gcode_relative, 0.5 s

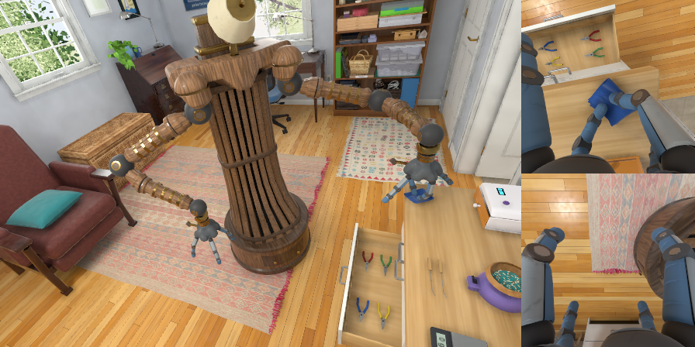R 290 -399 517, 0 0 -100, 0 100 0, 195, tips 0 -110 179, 109 0 179, 0 109 179, -109 0 179. L 741 455 799, 1 1 -100, -98 20 -1, 12, tips 0 16 179, 146 0 158, 1 -15 179, -146 0 158. Camera 1330 -375 1632, -78 23 -58, 39 91 -16

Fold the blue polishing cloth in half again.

T2 G91 G1 X-12.0 Y-12.7 Z-0.3 A-0.2 B0.2 C-20.0 S17.7
